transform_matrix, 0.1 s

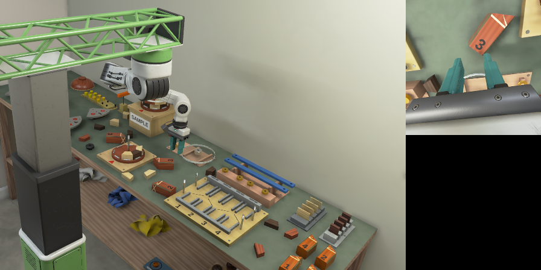R 615 127 106, -7 -1 -100, -8 100 0, 37. Base. Camera -601 -1085 1126, 66 58 -48, 69 -72 10
matrix: -0.994 -0.082 -0.074 0.615 -0.082 0.997 -0.006 0.127 0.074 0.000 -0.997 0.106; gripper: 0.037
base: 0.000 0.000 0.000

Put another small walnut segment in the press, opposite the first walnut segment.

matrix: -0.992 -0.091 -0.091 0.647 -0.091 0.996 -0.008 0.085 0.091 0.000 -0.996 0.106
